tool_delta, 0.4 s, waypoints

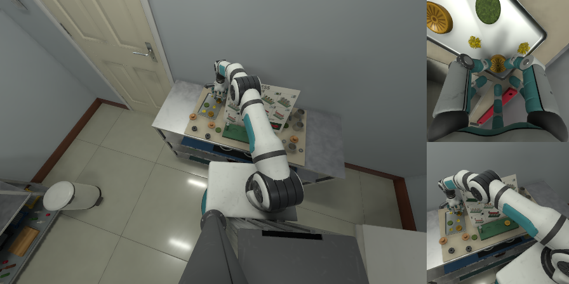R 49 845 749, 0 100 0, 65 0 76, 48, tips 0 -32 146, 31 -10 147, 19 26 147, -18 26 147, -30 -10 147. Base. Camera 919, 0 92 40, 100 0 0

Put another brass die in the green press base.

R502496532500500500493t500505500i495501500m497496500r503496500l505502500 B500500500
